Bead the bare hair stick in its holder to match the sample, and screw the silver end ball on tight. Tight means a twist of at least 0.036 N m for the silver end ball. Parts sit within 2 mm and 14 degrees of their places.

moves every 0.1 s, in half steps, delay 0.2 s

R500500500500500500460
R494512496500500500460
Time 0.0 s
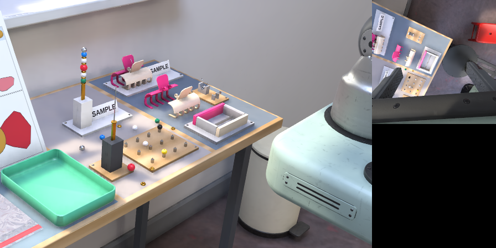C528 R554569580502600504598499479110e590484499

R487532490501498502460
R474554485502490506460
R461574475507478510460
R449578467510472513484
R442570462512468517500
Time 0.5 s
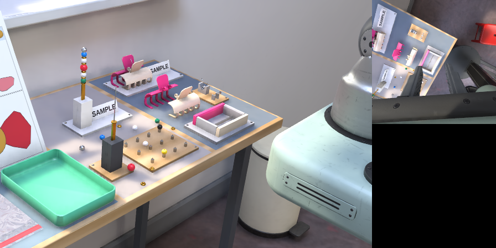C528 R549581576498600506599503488029e589484500

R437562460513468516500
R436556458515468515500
R437552460515468515500
R439550463515468515500
R441552464516468513500
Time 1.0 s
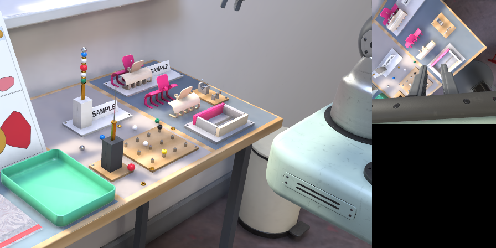C528 R531598565480597516597517520022e586484501

R444556465518470512500
R448560470519470514500e482514549
R451562473521470513500e478520561
R453564477523470512500e456526554
R453570477523470512500e427534538
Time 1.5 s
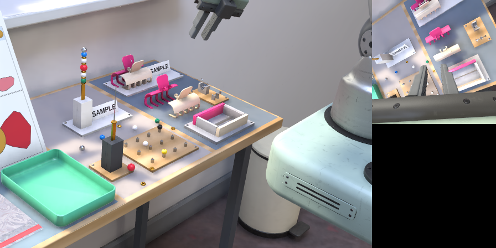C528 R517614557463590524584521550022e580488511

R459574481523472512500e403542526
R464578483524474509500e388552518
R468582487525474509500e373568509
R472588490527474508500e360588499
R475588493525478509500e359602486
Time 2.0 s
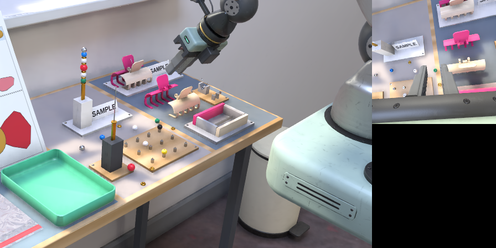C528 R505636551447579531565514575022e552501518

R482584499525482507500e369614469
R489570500520484507500e393604463
R494548502515490504500e427580466
R499528503509496501500e459548476
Re486518488
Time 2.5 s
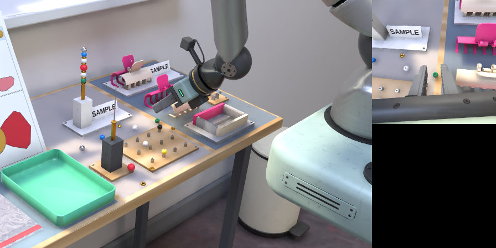C528 R501656550437569535550501587022e521528512

R501502502500500500500
hold
hold
R497506499e492510492
R494516496e482522484
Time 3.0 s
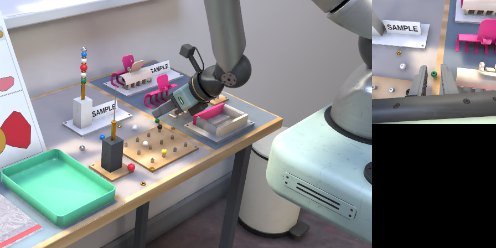C528 R501657550437569536549500587022e520530511

R494520496e480526483
R497514497e484522483
R498510501e487518484
R500508500e488516483
R500506500e493512488
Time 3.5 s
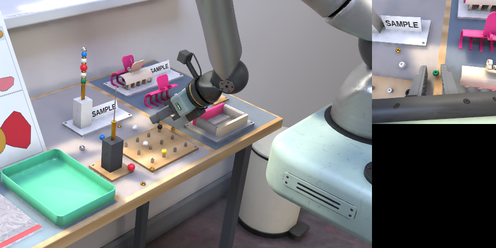C528 R500661550437569536549500587022e515536506

hold
hold
R500500500500500500486
hold
hold
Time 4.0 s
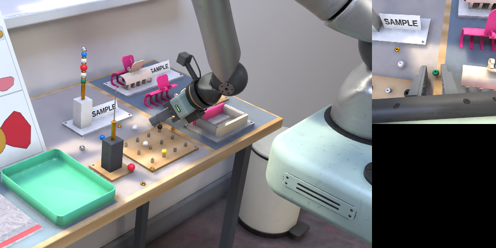C528 R500662550437569536549500587011e514537505

hold
R499496498
R495482489e499486472
R488464477500496500500e504472448
R478448455499486498500e520446446
R474436439498478496500e539424453
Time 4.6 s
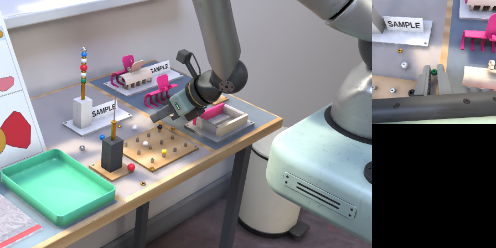C528 R498658547436569535548500588011e514534499

R471428432499472498500e551414461
R471426428499470498500e560414468
R473426427499468498500
R475426426499466498500
R475426426499464498500
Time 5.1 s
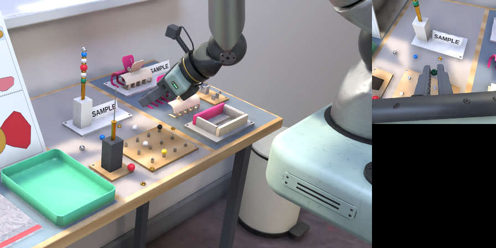C528 R490638528431570517524500597011e529511488

R477424425498466501500
R477424425499468503500
R476428428499468503500
R475438432500472504500
R477454440500480504500
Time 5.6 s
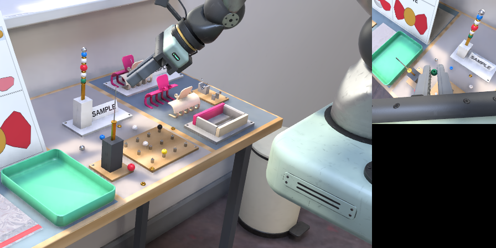C528 R484617507429570494491500600011e552494485

R481474451499488503500
R487490469498492501500
R493500483
hold
hold
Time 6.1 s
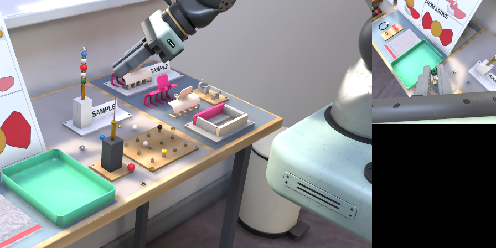C528 R479610496429569485480500598011e558491483

hold
R498512496
R497522493
R498522494
R500516500
R500514500
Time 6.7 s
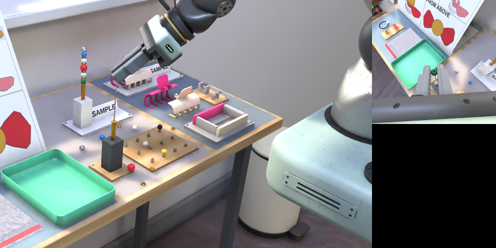C528 R479614495429569485480500598011e554493482

R500520500
R500536500
R500556500
R500568500
R500570500
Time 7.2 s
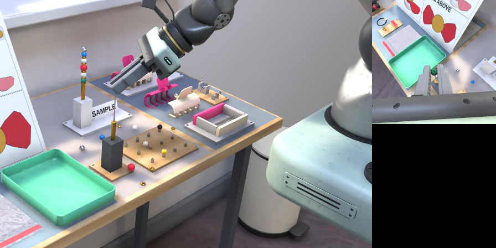C528 R479621495429569485480500598011e544499481

R500548500
R500524500
hold
hold
hold
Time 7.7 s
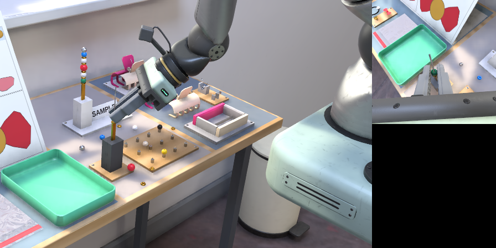C528 R479634495429569485480500598011e533508480

R500500500500500500511
hold
hold
hold
R503500501
